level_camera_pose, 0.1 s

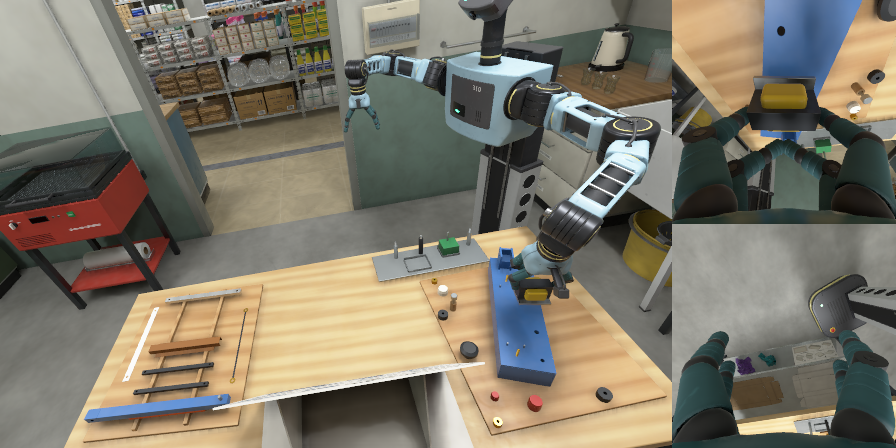R 32 531 1364, 0 100 0, 99 0 -12, 112, tips 19 -66 131, 19 66 131, -19 66 131, -19 -66 131. L 357 611 536, 4 94 34, -99 0 12, 59, tips 19 37 130, 19 -38 131, -19 -6 124, -19 4 124. Base. Camera 770, -9 60 80, 99 14 0
R508633591500600500599500488112t500500500i500500500m500500500r500500500 L589653384504594534401500512059t500500500i500500500m500500500r500500500 B500500500

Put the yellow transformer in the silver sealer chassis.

L581652393519594528416500555044t500464488i500553476m500521486r500480486
